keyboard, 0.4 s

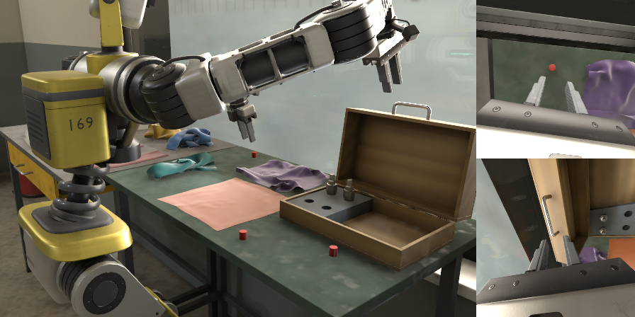R 355 130 1055, 33 91 25, -71 42 -56, 29. L 31 367 1523, 25 96 15, 50 1 -87, 40. Base. Camera 1207, 0 28 96, 100 1 0

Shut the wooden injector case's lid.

R> d29 f8 s21 x3 L> d4 f7 w16 i1 q7 l1
